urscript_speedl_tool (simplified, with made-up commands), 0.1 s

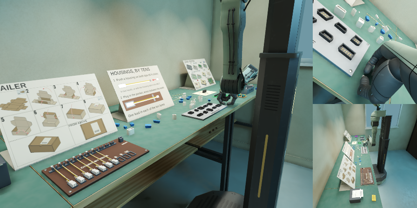R 461 374 1313, 0 100 0, -81 0 59, 1, tips 22 42 129, 24 71 131, 8 52 89, -13 49 79. Base. Camera 1157, 0 26 96, 100 2 0

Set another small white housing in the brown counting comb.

speedl(in_tool([0.000, 0.000, 0.000, 0.00, 0.00, 0.00]), a=5)
rq_move(253)
set_thumb([0.000, 0.000, 0.000])
set_index([0.000, 0.000, 0.000])
set_middle([0.000, 0.000, 0.000])
set_ring([0.000, 0.000, 0.000])
set_base([0.000, 0.000, 0.00])
